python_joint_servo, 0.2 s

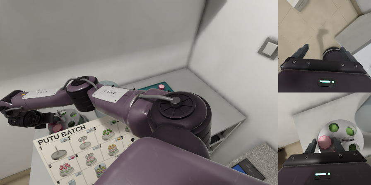R joints 73 15 -85 38 -69 -42 -15, 683 -269 129, 28 -45 -85, -85 -53 0, 56. L joints 21 1 15 77 -54 -93 39, 557 264 84, 10 0 -99, 0 -100 0, 110. Torso joints 855. Base. Head -66 45. Camera 90 -75 749, 28 -65 -70, -92 -40 0
right.servo_j([1.269, 0.263, -1.490, 0.665, -1.200, -0.729, -0.257])
right.gripper.move(0.056)
left.servo_j([0.373, 0.024, 0.267, 1.344, -0.943, -1.628, 0.678])
left.gripper.move(0.110)
torso.move(0.855)
base.move(0.000, 0.000, 0.000)
head.move(-1.157, 0.779)

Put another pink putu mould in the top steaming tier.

right.servo_j([1.299, 0.287, -1.476, 0.715, -1.256, -0.744, -0.231])
right.gripper.move(0.060)
left.servo_j([0.372, 0.023, 0.267, 1.345, -0.943, -1.628, 0.678])
